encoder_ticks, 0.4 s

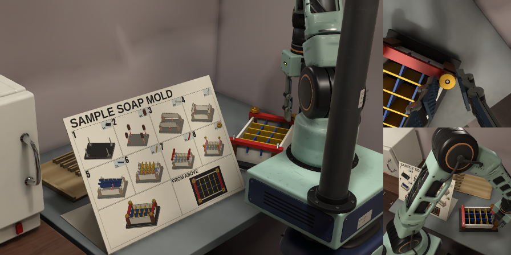R joints 35 32 -16 112 14 38 -33, 330 -339 102, 0 0 -100, -46 -89 0, 33. Torso joints 426. Base. Camera -543 996 796, 62 -65 -43, -71 -70 3
2449,2413,1862,3323,2209,2478,1673,33,426,0,0,2048

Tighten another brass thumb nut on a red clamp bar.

2515,2405,1944,3322,2137,2471,1403,15,426,0,0,2048
